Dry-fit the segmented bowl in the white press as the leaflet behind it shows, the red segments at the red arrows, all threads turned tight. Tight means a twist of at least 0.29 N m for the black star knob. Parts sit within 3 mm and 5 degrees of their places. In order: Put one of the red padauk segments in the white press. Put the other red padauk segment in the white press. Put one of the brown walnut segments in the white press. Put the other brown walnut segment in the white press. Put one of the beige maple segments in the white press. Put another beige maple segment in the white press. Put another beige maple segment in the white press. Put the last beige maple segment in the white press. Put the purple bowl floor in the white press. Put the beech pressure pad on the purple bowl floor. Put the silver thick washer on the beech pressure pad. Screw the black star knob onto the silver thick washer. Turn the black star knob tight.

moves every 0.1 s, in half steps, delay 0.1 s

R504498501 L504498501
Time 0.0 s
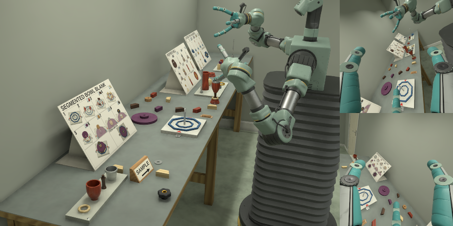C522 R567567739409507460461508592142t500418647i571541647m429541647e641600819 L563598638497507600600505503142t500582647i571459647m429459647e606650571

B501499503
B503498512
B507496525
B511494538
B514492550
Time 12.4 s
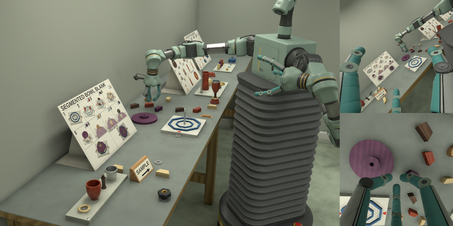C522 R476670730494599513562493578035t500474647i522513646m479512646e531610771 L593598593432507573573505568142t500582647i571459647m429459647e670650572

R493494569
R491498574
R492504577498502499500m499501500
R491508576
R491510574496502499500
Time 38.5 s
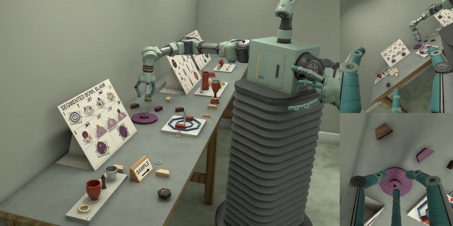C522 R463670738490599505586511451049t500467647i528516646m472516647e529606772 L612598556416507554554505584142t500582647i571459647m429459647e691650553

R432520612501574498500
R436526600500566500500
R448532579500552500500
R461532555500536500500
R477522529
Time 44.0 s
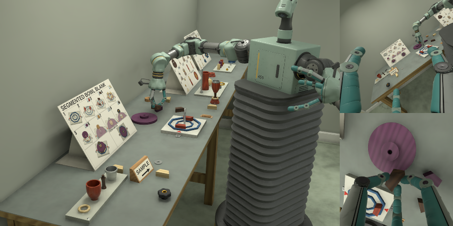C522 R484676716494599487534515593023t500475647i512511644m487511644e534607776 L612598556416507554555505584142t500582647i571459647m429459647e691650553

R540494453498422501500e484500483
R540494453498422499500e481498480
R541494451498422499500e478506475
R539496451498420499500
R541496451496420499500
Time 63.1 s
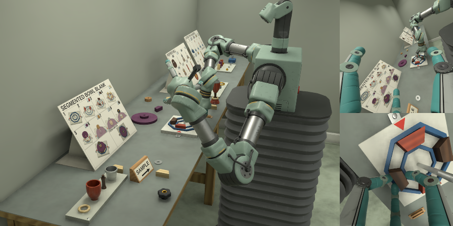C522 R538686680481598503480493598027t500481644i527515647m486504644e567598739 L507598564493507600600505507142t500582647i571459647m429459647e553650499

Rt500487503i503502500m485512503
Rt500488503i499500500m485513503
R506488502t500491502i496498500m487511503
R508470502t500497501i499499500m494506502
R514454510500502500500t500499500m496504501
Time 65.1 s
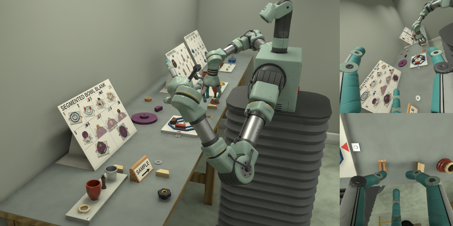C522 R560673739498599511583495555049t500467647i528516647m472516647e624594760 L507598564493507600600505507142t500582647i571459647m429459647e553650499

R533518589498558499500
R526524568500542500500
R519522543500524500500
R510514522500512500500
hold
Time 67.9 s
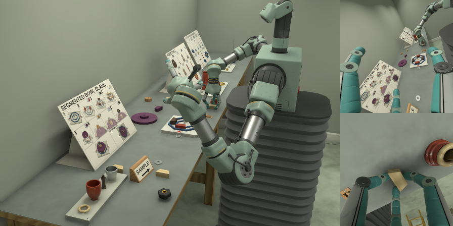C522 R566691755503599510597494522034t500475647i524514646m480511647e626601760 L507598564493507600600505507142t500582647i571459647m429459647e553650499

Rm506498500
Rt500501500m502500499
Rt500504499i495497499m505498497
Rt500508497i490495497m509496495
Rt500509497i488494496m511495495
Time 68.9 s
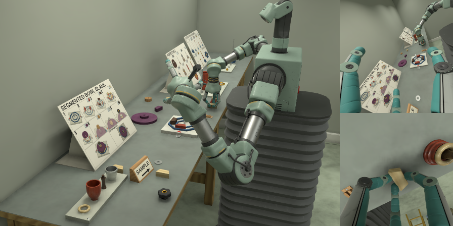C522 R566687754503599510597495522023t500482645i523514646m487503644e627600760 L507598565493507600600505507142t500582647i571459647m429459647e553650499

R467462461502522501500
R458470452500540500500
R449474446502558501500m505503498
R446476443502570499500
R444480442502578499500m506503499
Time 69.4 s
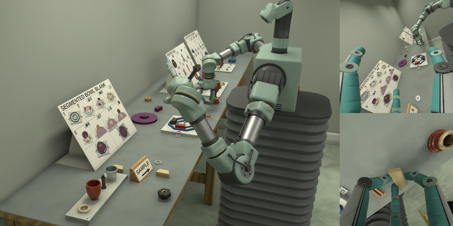C522 R557681745506599510600495492023t500482645i524514646m487504643e616597760 L507598565493507600600505507142t500582647i571459647m429459647e553650499

R442482442502580499500
R442486442502580499500
R440486441502580499500
R442488442502580499500e421506477
R440488441502582499500e420506473
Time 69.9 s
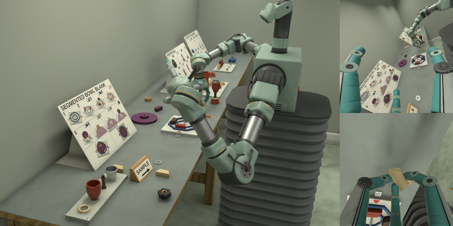C522 R544678732513599506578494438023t500482645i524514646m487504644e598598756 L507598564493507600600505507142t500582647i571459647m429459647e553650499

R442490442501582498500e427510473
R440490441501582498500e429514471
R441490444501580498500i489492495m506504498e435516471
R441490444501580498500
R441492444501580498500i489494496m505500498
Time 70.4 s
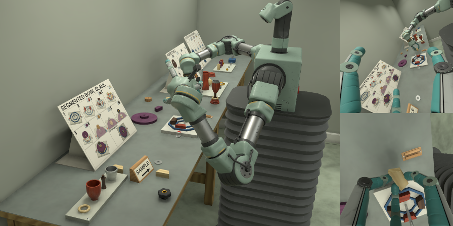C522 R531676720516599499530494405023t500482645i524513646m488504644e583600750 L507598564493507600600505507142t500582647i571459647m429459647e553650499

R442494442501580498500
R443494444501580498500
R447498445500582500500
R452500451498580499500m506501498
R458506457498574499500
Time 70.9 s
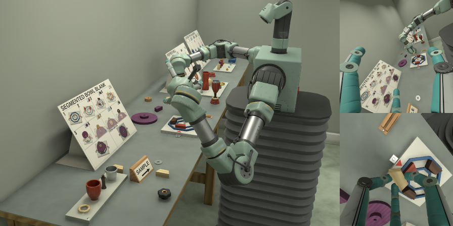C522 R519676708514599490471494404023t500482645i523514646m487503643e573605744 L507598564493507600600505507142t500582647i571459647m429459647e553650499

R466508467498562499500
R476514476498546499500i489493495
R485512485500528500500
hold
R499502498500504500500i490493496
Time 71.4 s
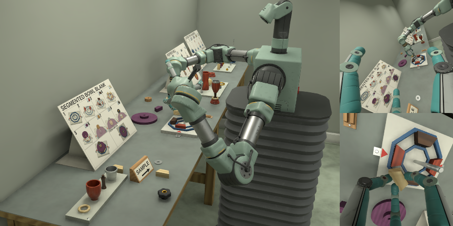C522 R513678702511598485443494418023t500482645i523514646m487503643e570610741 L507598564493507600600505507142t500582647i571459647m429459647e553650499

hold
hold
R504498501m506502498
hold
R504504501499496504500
R503510503496492505500i490492496
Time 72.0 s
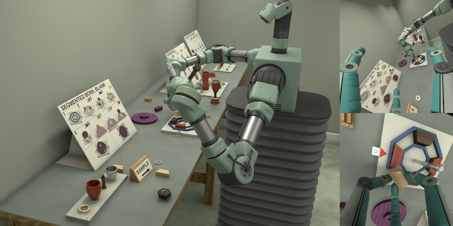C522 R513679702511598485443494418023t500482645i524514646m487503643e570610741 L507598564493507600600505507142t500582647i571459647m429459647e553650499

R504518501496490505500
R504520499
R506518495499498502500
R506514493i489494495m505501498
R506510493
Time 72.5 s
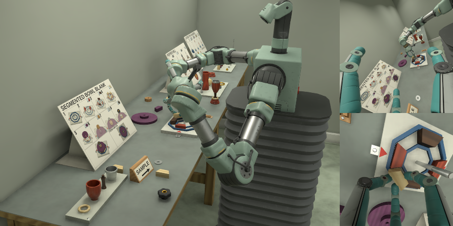C522 R513683702509598484446491416023t500482645i524513646m488503643e571613741 L507598564493507600600505507142t500582647i571459647m429459647e553650499

R506506495
R505506497i489493496
R502506499
R502508501
R501508502
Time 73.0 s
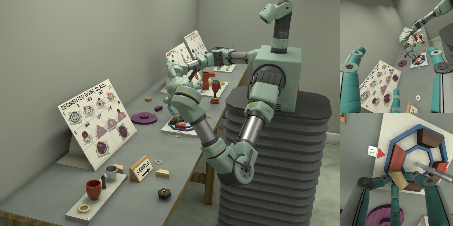C522 R514685701509598484446491416023t500482645i524514646m487503643e571614741 L507598564493507600600505507142t500582647i571459647m429459647e553650499

R503510503
R504508501t500502499i492495497m504501499
Rt500501499i497498499m501500499
R502500501t500499500i501500500m499500500
R502498501t500497500i502501500m498501500
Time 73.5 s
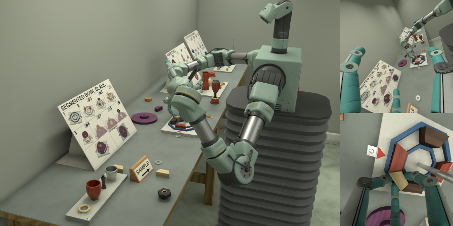C522 R514686701509598484446491416024t500482644i525515647m487503643e571615741 L507598564493507600600505507142t500582647i571459647m429459647e553650499

Rt500496501i503501500m497502501
Rt500495501i503502500m496503501
Rt500490502i504502500m491508502
Rt500488502m491509502
Rt500488502i500499500m492507502
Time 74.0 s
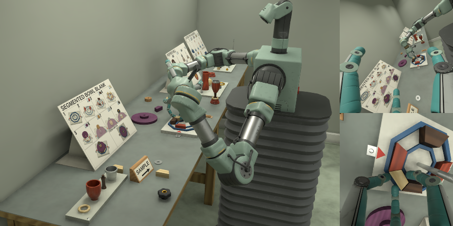C522 R513686701509598484446491416043t500472646i530517647m478512645e571615741 L507598564493507600600505507142t500582647i571459647m429459647e553650499

R503488503t500490502i497498500m495504501 L496500505499500498500t500492500i493504500m507504500
R500468506m497503501 L486506513500502492500t500488500i489506500m511506500
R500440515499498502500t500502500i497499499m502500500 L473514521499502483500t500489500i490506500m510506500
R504414524501496504500t500509498i494497498m507497498 L460522530498504477500t500492500i491505500m509505500
R511398534502488513500t500504499i499500500m499501500 L450530542496504472500t500494500i490506500m510506500
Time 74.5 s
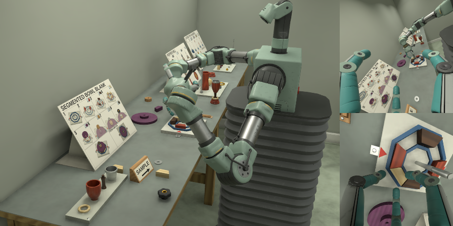C522 R513678703508598484447491416042t500469647i525515646m477513646e572610742 L503600567495508600600497505121t500569647i559466647m441466647e551649500

R516394544505478524500t500501500i501500501 L441538552495504467500t500495500i490506500m510506500
R519394549510466538500 L437546561492504464500t500494500i491505500m509505500
R520398554515456548500 L438550565488504461500t500493500i490506500m510506500
R521398556521452552500 L441554568484504460500t500492500i490506500m510506500
R521400556526450553500 L445558569482504462500t500492500i490506500m510506500
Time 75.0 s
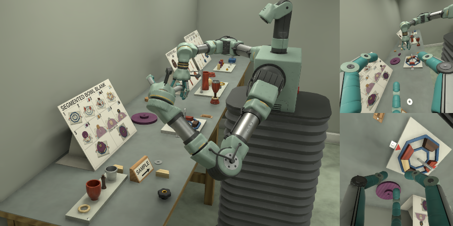C522 R516657713484598491472487405044t500470647i526515647m474515646e587599752 L490610579502515599596471502090t500558647i544475647m456475647e541645503

R523400557531450553500 L447562570479502463500t500492500i490506500m510506500
R523400557533450551500 L451566569477502464500t500491500i489506500m510506500
R523402559538452550500 L454568566475500466500t500492500i490506500m510506500e442490550
R523402559542454548500 L458572565470498466500t500489500i495503500m505503500e445492553
R521404558547456547500 L461576562468498468500t500488500i497502500m504502500
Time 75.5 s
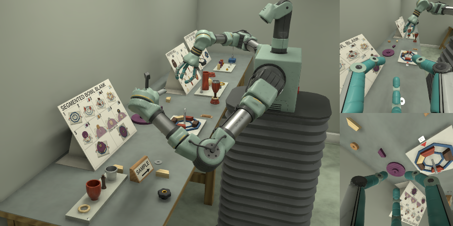C522 R519636726450586503509509401044t500470647i526515647m474515646e609593759 L479625594510530595585448508060t500545647i530483647m470483647e529642512

R521404558549460545500 L463578556465496469500t500488500
R520408554550464543500 L465582548462494472500t500493498i489506496m511506496
R519414549551468540500 L468584541460492474500t500497500i499500500m501500500
R517426542544474534500 L468584532457490477500t500499500
R513440535533482524500 L467584522456490479500
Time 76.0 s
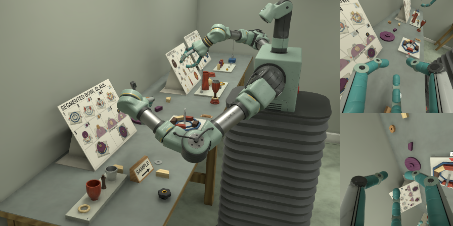C522 R522616737424564514525549416044t500470647i526515647m474515646e628593760 L472644604515552584571436527046t500533647i526485646m474485646e520638521

R510458524521490514500 L468580510456488481500t500499500
R505476512 L468578497455486483500
L468574487454484487500
L467570476453484489500
L466564465453482491500
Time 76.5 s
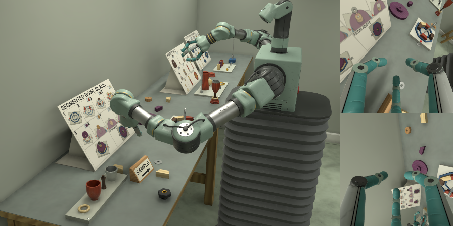C522 R523611741420557516526558422044t500470647i526515647m474515646e632594760 L464662603516575564560441554048t500532647i528484647m473484647e513633528

L465556455454480493500
L464550446453480497500
L462542437454480499500e481476522
L460536428454478501500
L460528422456478502500
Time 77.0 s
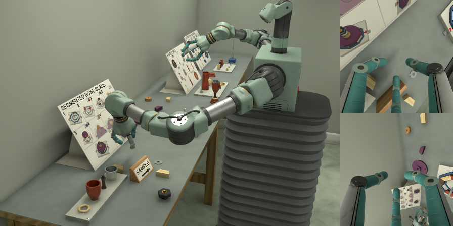C522 R523611741420558516526558422044t500470647i526515647m474515646e632594760 L456674591511592538548461579048t500532647i528484647m473484647e509627532

L461520420457478504500
L464512423461480505500
L472504432467482505500
L479500444476486505500
L484496460484490504500
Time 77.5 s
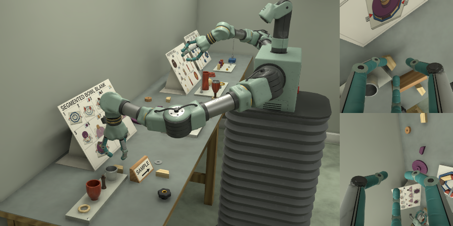C522 R523611741420558516526558422044t500470647i526515647m474515646e632594760 L448677575504599514536486592048t500532647i528484647m473484647e507621533

L494498477491496502500
L498496491
hold
hold
hold
hold
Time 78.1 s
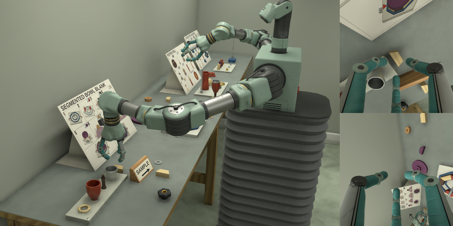C522 R523611741420558516526558422044t500470647i526515647m474515646e632594760 L447677573504599510535489593048t500532647i528484647m473484647e507620533

hold
hold
L504496499
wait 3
L502510499
L502524499
L502540499
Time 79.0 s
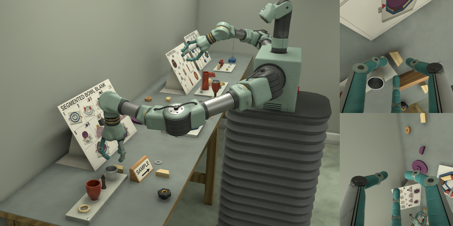C522 R523611741420558516526558422044t500470647i526515647m474515646e632594760 L447678572504599510535489593048t500532647i528484647m473484647e507621533

L502546499
L502548499500498500500
L502546499t500496500i496503500m504503500
L502538499t500495500i495503500m505503500
L502530501t500495500i495503500m505503500
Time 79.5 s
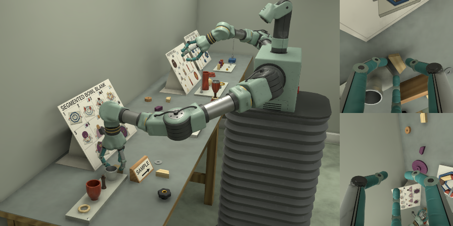C522 R523611741420558516526557422044t500470647i526515647m474515646e632594760 L447689572504599510534489593040t500528647i524486647m476486647e508626534

L502516501t500495500i495503500m505503500
Lt500495500i495503500m505503500
Lt500499500i495503500m505503500
Lt500501499i495504499m505504499
Li494504499m506504499
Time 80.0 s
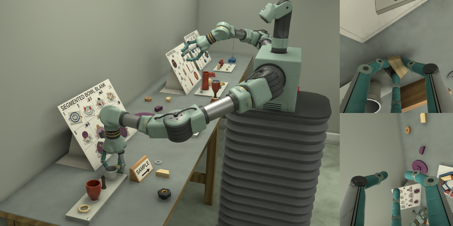C522 R523611741420558516526558422044t500470647i526515647m474515646e632594760 L447691573504599510534489593032t500527647i519488647m481488647e508627535

L502498499i495504499m505504499
L502498499i495503500m505504500
Lt500499500i495503500m505504500
Lt500499500i495504500m505504500
Lt500499500i495504499m506504499
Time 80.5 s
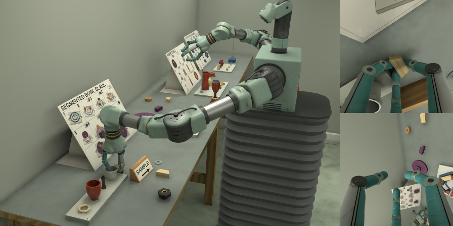C522 R523611741420558516526558422044t500470647i526515647m474515646e632594760 L447691572504599510534489593025t500530647i513491648m487491648e508627535

Li494505499m506505499
Li496503499m506505499
L504488501i499502499m506505499e498502508
L503468505t500496499i497503498m504504498e496494505
L510452522t500492498i493506496m507506495
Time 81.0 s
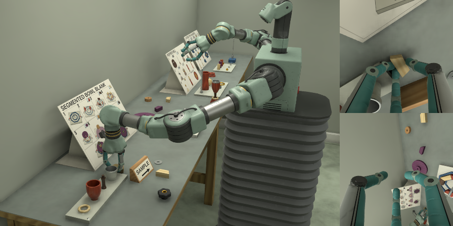C522 R523611741420558516526558422044t500470647i526515647m474515646e632594760 L447689573504599510534489593019t500531647i509493647m492493648e508627535

L522446546499502502500t500488496i489508494m509508492
L539452576500508500500i489508493m510508492
L553462598500514500500
L563470614502520499500
L567478621502526499500
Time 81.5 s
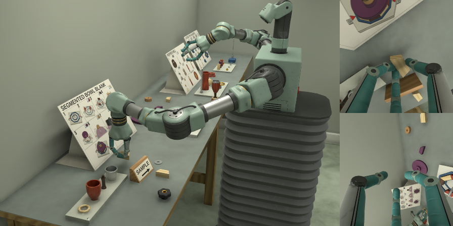C522 R523611741420558516526558422044t500470647i526515647m474515646e632594760 L455680588504599510540490591015t500531647i507494646m495495646e507625537

L568484624503528497500e487512559
L568486624502528499500
L569488622502528499500
L569488622504528499500
L570488620505530497500
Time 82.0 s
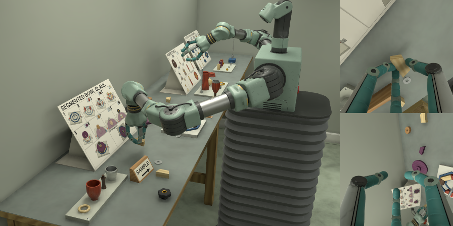C522 R523611741420558516526557422044t500470647i526515647m474515646e632594760 L469678615507599510558488581015t500531647i507494646m495495646e504627550

L569488622505528497500e489504590
L569488622503528497500e493506598
L569490622502528499500e497506605
L567488621502528499500e500500608
L568488619502528499500e506496610
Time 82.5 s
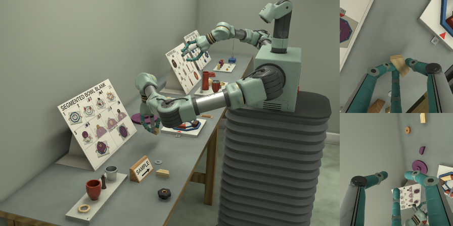C522 R523612741420558516526557422044t500470647i526515647m474515646e632594760 L484676641511599510573485567015t500531647i507494646m495495646e502627569

L570490620503528497500e511494613
R501496496 L570492620503530497500e518494618
L568496617502528499500
L564500612502526499500
L555508597502522499500
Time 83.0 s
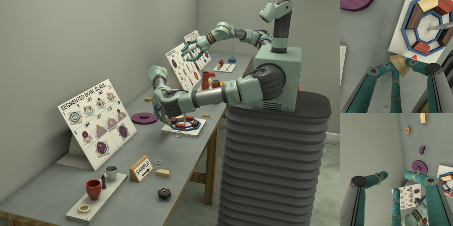C522 R523612741420558516526557422044t500470647i526515647m474515646e632594760 L498675667515599509585483550015t500531647i507494646m495495646e506626593

L543516575502516499500
L528518546502510501500e519496549
L517512521
hold
hold
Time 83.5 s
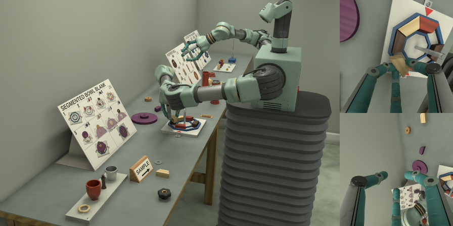C522 R523611741420558516526557422044t500470647i526515647m474515646e632594760 L504678677516598508589482543015t500531647i507494646m495495646e509625603

hold
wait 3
L499496496t500488496i491508494m508507495
hold
hold
hold
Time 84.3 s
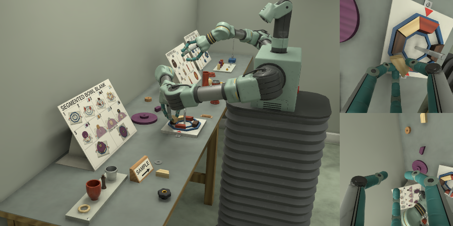C522 R523611741420558516526557422044t500470647i526515647m474515646e632594760 L504678677516598509589482543016t500531647i507494646m494494646e509625603

L501504496497502497500
L502510499495502496500
L502518499
L504520499
L506518500
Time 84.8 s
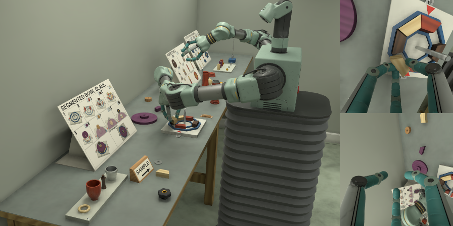C522 R523611741420558516526557422044t500470647i526515647m474515646e632594760 L504682677517598506589482543016t500531647i507494646m494494646e510625605

L508514500
L510510501
L508506500
L506504500
L502506499
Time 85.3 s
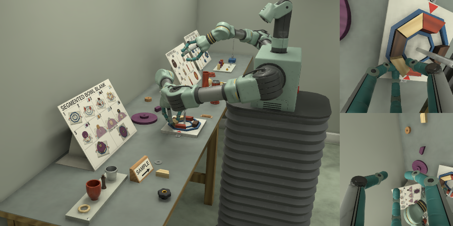C522 R523611741420558516526557422044t500470647i526515647m474515646e632594760 L505684678517598506589482543016t500531647i507494646m494494646e511627605

L501508498
L501508496
L501508496
L501506496t500491497i494506496m506506496
Lt500497499i498502499m502502499
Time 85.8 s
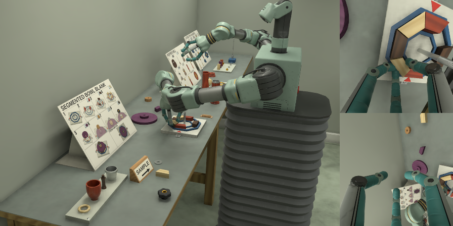C522 R523611741420558516526557422044t500470647i526515647m474515646e632594760 L505686678517598506589482543016t500531647i507494646m494495646e512628605

Lt500501500i501500500m499500500
Lt500502500i502499500m498499500
Lt500502500i503498500m497498500
Lt500503500i504497500m496497500
Lt500509499i519490500m481490500
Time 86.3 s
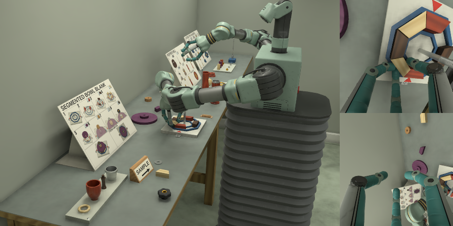C522 R523611741420558516526557422044t500470647i526515647m474515646e632594760 L505686678517598506589482543023t500536647i509493645m491493646e512628605

Lt500507499i523488500m476488500
Lt500502499i523489500m476489499
Lt500496500i517492500m487494500
Lt500494500i506497501m500500501
L502496499t500493500i496502501m505503501
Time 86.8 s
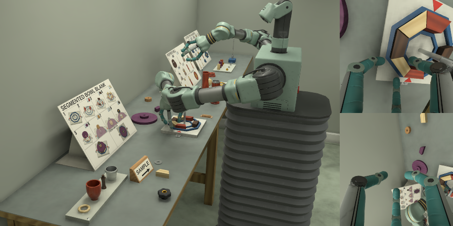C522 R523611741420558516526557422044t500470647i526515647m474515646e632594760 L505686678517598506589482543060t500537647i534480645m468482646e512628605

Lt500493500i492504501m506503501
hold
hold
L497474495t500498500
L493454490t500500499i501500500m499499500
